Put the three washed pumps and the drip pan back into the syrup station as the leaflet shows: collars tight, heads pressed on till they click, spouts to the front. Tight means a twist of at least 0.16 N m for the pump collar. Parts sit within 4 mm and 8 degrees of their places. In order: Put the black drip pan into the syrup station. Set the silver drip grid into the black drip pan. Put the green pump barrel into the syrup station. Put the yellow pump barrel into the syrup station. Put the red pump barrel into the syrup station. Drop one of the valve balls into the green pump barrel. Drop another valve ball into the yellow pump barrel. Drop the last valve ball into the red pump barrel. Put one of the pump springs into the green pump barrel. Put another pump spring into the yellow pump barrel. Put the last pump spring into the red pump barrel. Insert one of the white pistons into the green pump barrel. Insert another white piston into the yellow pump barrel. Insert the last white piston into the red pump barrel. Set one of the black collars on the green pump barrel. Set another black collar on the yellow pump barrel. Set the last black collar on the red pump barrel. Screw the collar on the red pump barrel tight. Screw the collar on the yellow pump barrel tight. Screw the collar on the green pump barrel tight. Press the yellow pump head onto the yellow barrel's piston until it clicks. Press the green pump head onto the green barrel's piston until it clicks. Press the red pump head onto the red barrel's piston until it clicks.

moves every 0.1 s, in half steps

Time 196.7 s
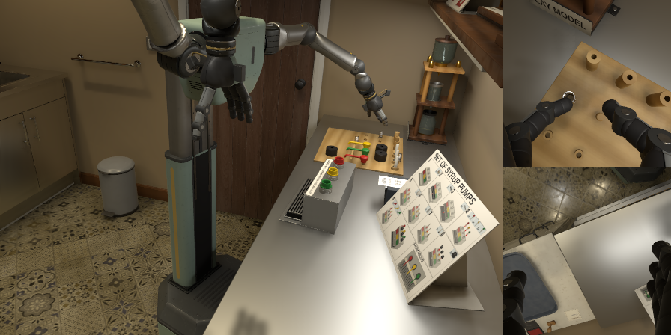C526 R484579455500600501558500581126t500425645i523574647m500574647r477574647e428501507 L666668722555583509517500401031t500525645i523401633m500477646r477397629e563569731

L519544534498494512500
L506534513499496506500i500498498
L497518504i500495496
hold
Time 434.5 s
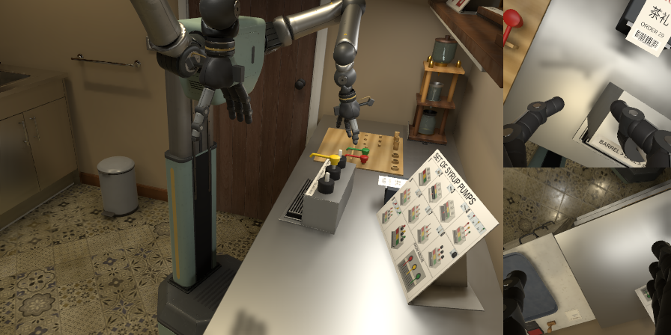C526 R483580455500600501558499581126t500425645i523574647m500574647r477574647e428501507 L599643605525597502511499401048t500534645i523398629m500468647r477397629e594533661

L551530594501486504500e508550604
L549532594501486504500e499548597
L549530592499486504500e491554598
L549530594499486504500e483552597
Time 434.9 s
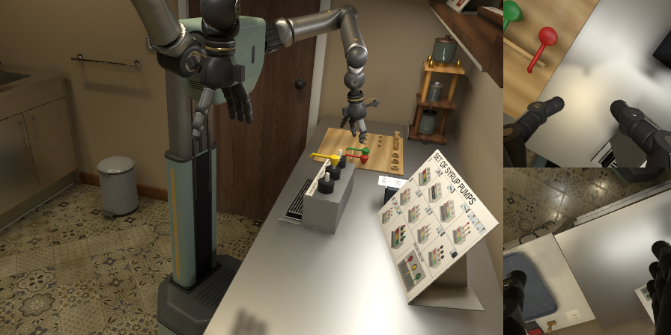C526 R484580455500600501558499581126t500425645i523574647m500574647r477574647e428501507 L610650626521598504522499402048t500534645i523398629m500468647r477397629e594545685

L549532592499486504500e478554588
L549532590501486504500e476552576
L551532592500486502500e471550570
L549532592498486502500e468542563
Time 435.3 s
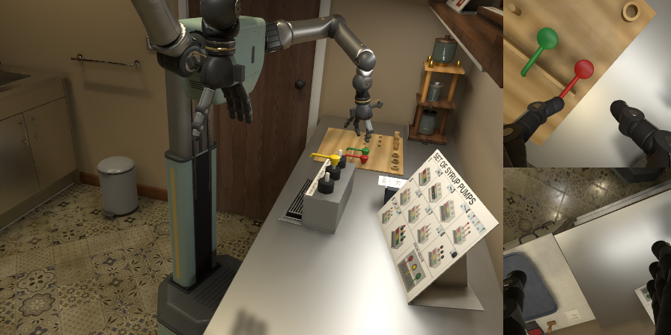C526 R484580455500600501558499581126t500425645i523574647m500574647r477574647e428501507 L622658646517598506532500405048t500534645i523398629m500468647r477397629e588556703

L547538591499486504500
L546542585499488504500
L540552573498488502500e489528520
Re506500499 L530558559498488502500e495532509
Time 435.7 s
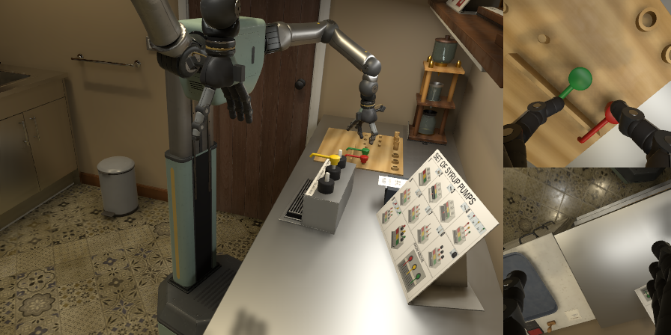C526 R484579455500600501558500581126t500425645i523574647m500574647r477574647e428501507 L631668664513599506541500409048t500534645i523398629m500468647r477397629e582563712

L517552534500492502500e501522496
L506542515500494500500
L500520502
L496504499
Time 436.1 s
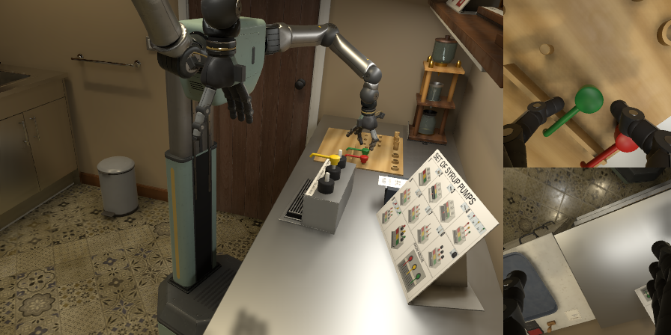C526 R484579455500600501558500581126t500425645i523574647m500574647r477574647e428501507 L633676667512599506544500410048t500534645i523398629m500468647r477397629e583567711

L496498499
hold
hold
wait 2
L498498498
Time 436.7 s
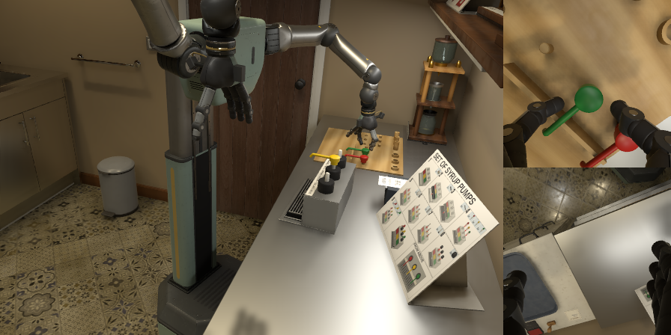C526 R484579455500600501558500581126t500425645i523574647m500574647r477574647e428501507 L633676667512599506544500410048t500534645i523398629m500468647r477397629e583567711

hold
hold
hold
L498510500t500496500m500504500
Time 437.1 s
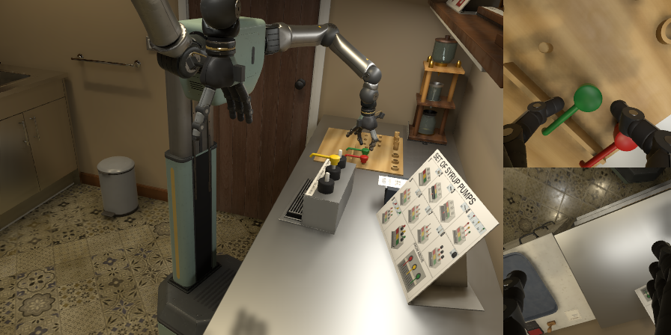C526 R484579455500600501558500581126t500425645i523574647m500574647r477574647e428501507 L633676666513599506544500410048t500534645i523398629m500468647r477397629e583567711

L500522498t500492500m500507500
L500526498t500489500m500510500
L498524500
L498514502t500493498i500501501m500509497r500502501
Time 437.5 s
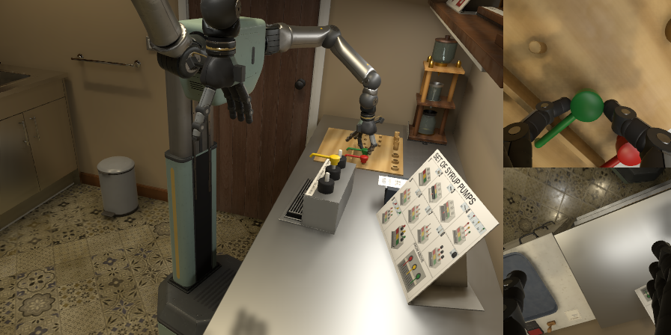C526 R484580455500600501558500581126t500425645i523574647m500574647r477574647e428501507 L633682666512599506544500410031t500525645i523398629m500476647r477397629e585568709

Lt500488496i500504503m500519493r500506505
Lt500481492i500506505m500530487r500506505
Lt500480492i500506505m500530487r500506505
Lt500479492i500506505m500531487r500506505
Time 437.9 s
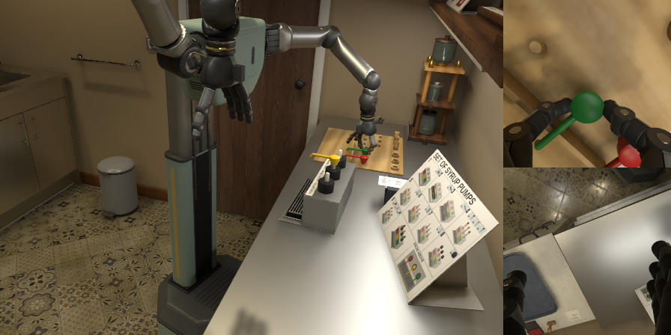C526 R484579455500600501558500581126t500425645i523574647m500574647r477574647e428501507 L633682666512599506544500410028t500524644i523403634m500478646r477404635e585568709

Li500506505r500507505
L498494500i500507505r500507504
L498478500r500507504
L498456498r500507504
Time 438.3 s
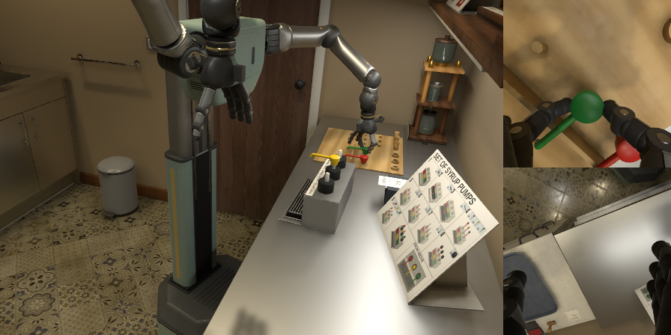C526 R484580455500600501558500581126t500425645i523574647m500574647r477574647e428501507 L633679666512599506544500410028t500524644i523411640m500478646r477412640e584568709

L493434493i500503502r500507504
L485420482500502500500i500503502r500507504
L476418459r500506503
L466426440
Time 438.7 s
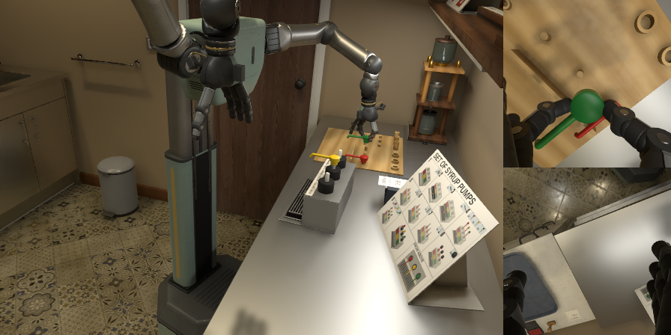C526 R483579455500600501558500581126t500425645i523574647m500574647r477574647e428501507 L629663660513599505544499410028t500524644i523414642m500478646r477420644e582565712

L458436427500502502500
L455446419
L450456416e533474445
L450460414500502500500e534462437
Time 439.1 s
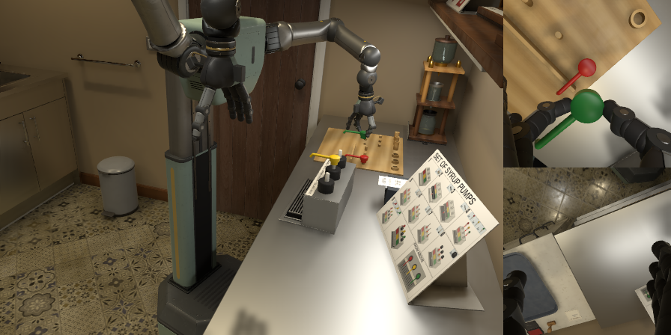C526 R484579455499600501558500581126t500425645i523574647m500574647r477574647e428501507 L620652642513599506543500410028t500524644i523414642m500478646r477421645e587560705

L448464412e534458425
L448468414500502500500e530452421
L448470412e527450414
L450472414500502502500e522450406
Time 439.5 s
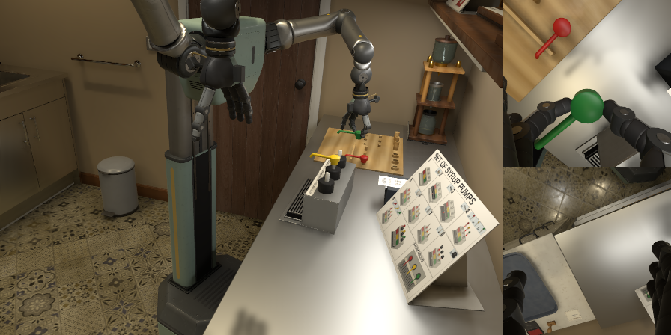C526 R484580455500600501558500581126t500425645i523574647m500574647r477574647e428501507 L609645622513599506541500409028t500524644i523414642m500478646r477421645e594550689

L450474412500502502500e517456403
L450472412e509454402
L448472412500502500500e501452401
L448472414e497464404
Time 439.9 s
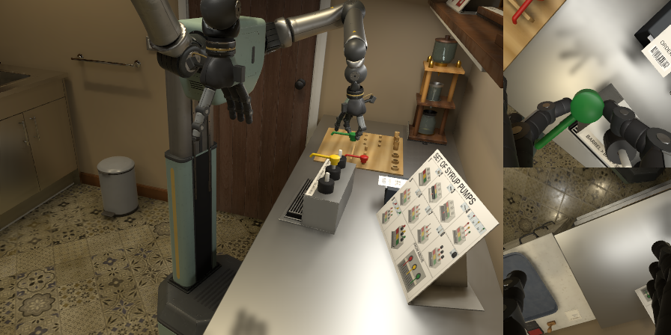C526 R484580455500600501558500581126t500425645i523574647m500574647r477574647e428501507 L598639603513599506540500408028t500524644i523414642m500478646r477421645e596539667

L448472414e493474406
L450472412498502502500e481460402
L450472412e473460403
L450472416500502500500e474476411
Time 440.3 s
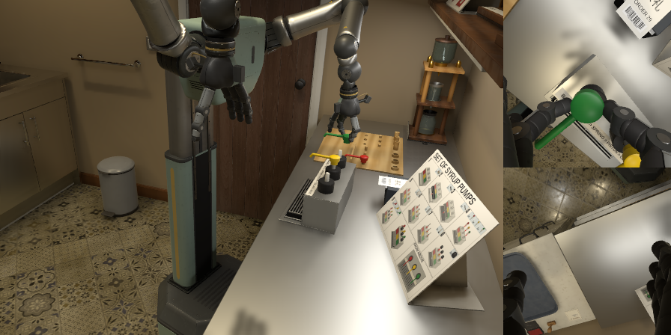C526 R483580455500600501558500581126t500425645i523574647m500574647r477574647e428501507 L587633583512599506539500408028t500524644i523414642m500478646r477421645e592531646

L450474414e472486411
L450472412498502500500e460476411
L450474414e450472414
L450476414e448482416
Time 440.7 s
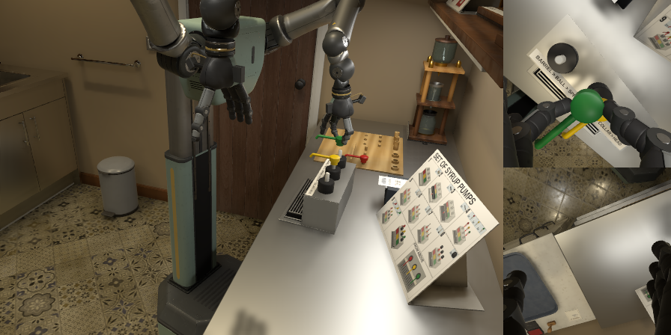C526 R483580455500600501558500581126t500425645i523574647m500574647r477574647e428501507 L576628563513599506538500408028t500524644i523414642m500478646r477421645e583526627

L448480412500502500500
L450486414
L450496412498502500500
L452508416498502500500
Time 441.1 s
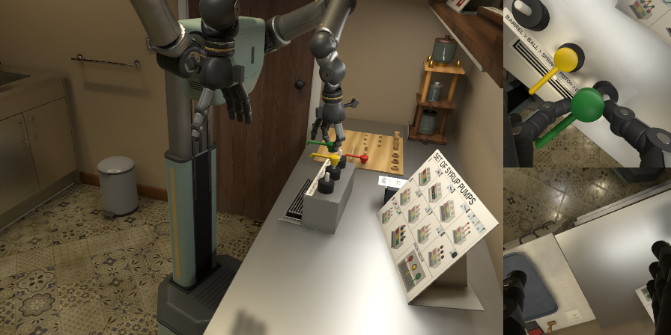C526 R483580454500600501558499581126t500425645i523574647m500574647r477574647e428501507 L565626542513599505537500407026t500523644i523414642m500479646r477421645e572526609

L458526431
L469538450
L482540474498502500500
L493536491
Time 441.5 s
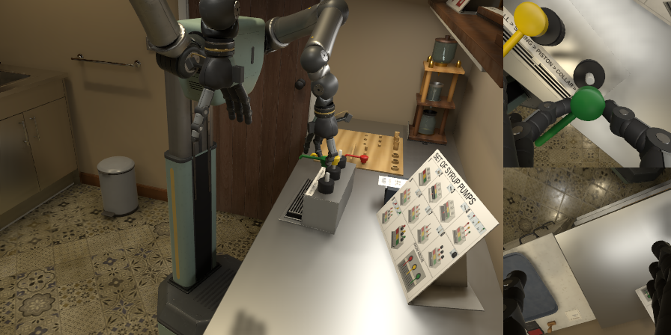C526 R483580454500600501558499581126t500425645i523574647m500574647r477574647e428501507 L559634532512599506536501407026t500523644i523414642m500479646r477421645e564533597

L500520500
L501506504
hold
hold
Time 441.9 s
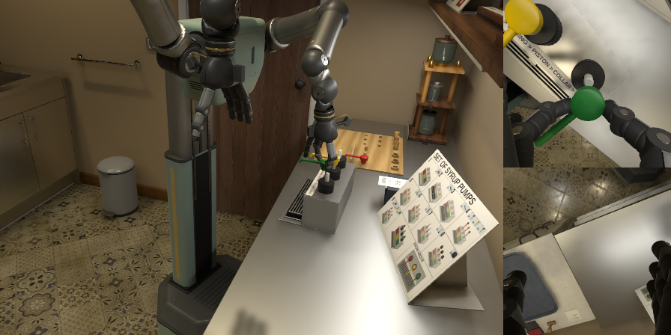C526 R483580455500600501558499581126t500425645i523574647m500574647r477574647e428501507 L560636532512599505536500407026t500523644i523414642m500479646r477421645e564535596

hold
hold
L501498506
L501498508
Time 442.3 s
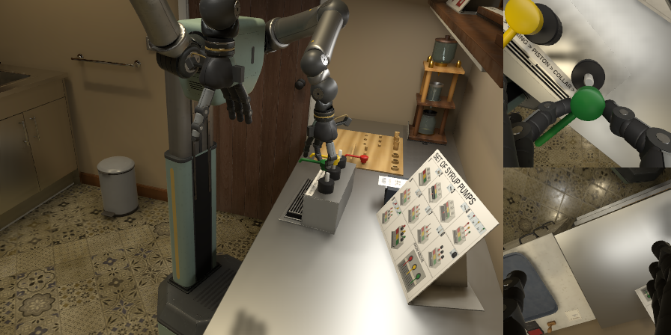C526 R483580455500600501558499581126t500425645i523574647m500574647r477574647e428501507 L560636532512599505536500407026t500523644i523414642m500479646r477421645e564535596

hold
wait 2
L501498504
L505500505
L509500505
